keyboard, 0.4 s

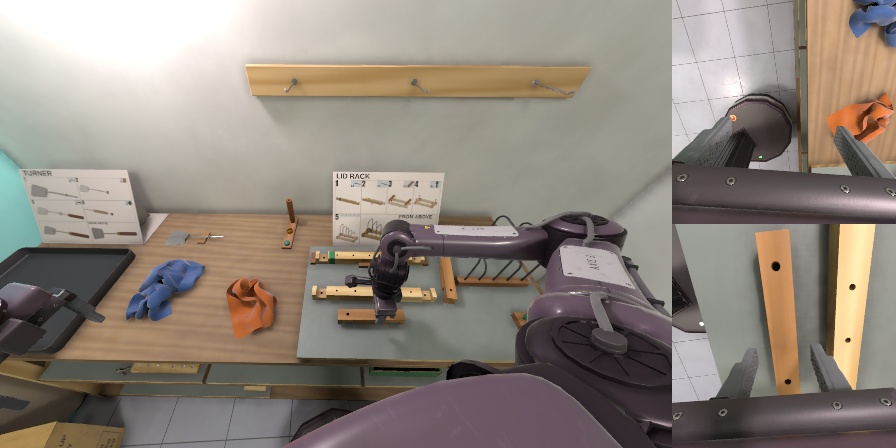R 123 635 287, 0 100 0, 1 0 100, 56. L -435 394 106, 0 100 0, 17 0 99, 110. Base. Camera 720, 0 70 71, 100 0 0

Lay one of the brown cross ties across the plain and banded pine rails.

R> a1 f27 s1
